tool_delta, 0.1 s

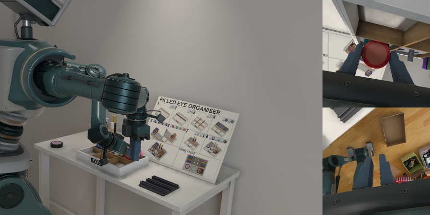R -60 445 1153, 0 100 0, 52 0 -86, 13. L -105 542 1434, 50 58 64, -79 0 61, 51. Base. Camera 604, 2 23 97, 100 -7 0

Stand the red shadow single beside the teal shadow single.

R500500500 L504500503500500500496
